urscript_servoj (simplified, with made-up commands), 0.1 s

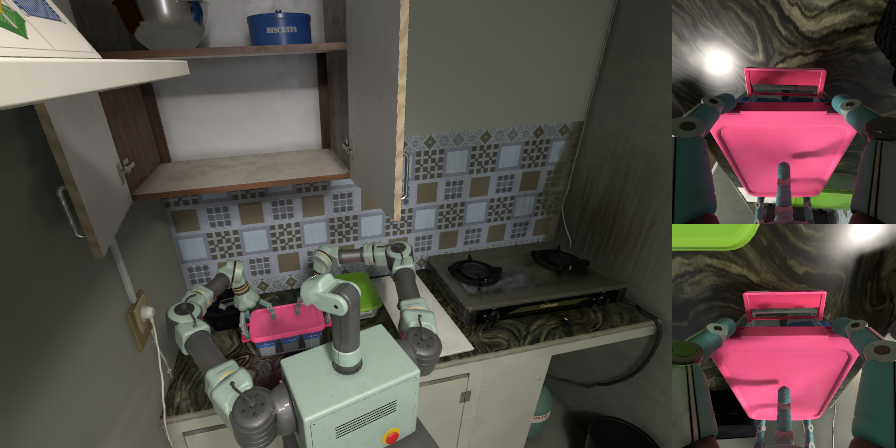R joints 103 29 -105 89 -95 85 73, 545 -101 967, -1 22 -98, -74 65 15, 118, tips 0 -67 147, 59 33 146, -58 34 146. L joints 99 24 -101 68 -98 99 30, 590 124 967, -9 -19 -98, 94 31 -15, 118, tips 0 67 147, 59 -33 147, -58 -34 147. Torso joints 339. Base. Camera -496 231 1864, 83 -35 -43, -41 -91 -4
right: servoj([1.8042, 0.5057, -1.8330, 1.5454, -1.6628, 1.4851, 1.2720])
right: rq_move(43)
right: set_thumb([0.000, -0.067, 0.147])
right: set_index([0.059, 0.033, 0.146])
right: set_middle([-0.058, 0.034, 0.146])
left: servoj([1.7352, 0.4138, -1.7678, 1.1893, -1.7187, 1.7362, 0.5307])
left: rq_move(43)
left: set_thumb([0.000, 0.067, 0.147])
left: set_index([0.059, -0.033, 0.147])
left: set_middle([-0.058, -0.034, 0.147])
set_torso([0.339])
set_base([0.000, 0.000, 0.0000])

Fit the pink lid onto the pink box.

right: servoj([1.8049, 0.5045, -1.8302, 1.5552, -1.6644, 1.4817, 1.2826])
right: rq_move(44)
right: set_thumb([0.000, -0.066, 0.147])
right: set_index([0.057, 0.033, 0.146])
right: set_middle([-0.058, 0.033, 0.146])
left: servoj([1.7315, 0.4169, -1.7615, 1.1974, -1.7138, 1.7321, 0.5358])
left: set_thumb([0.000, 0.066, 0.147])
left: set_index([0.058, -0.034, 0.147])
set_base([0.000, 0.000, 0.0004])
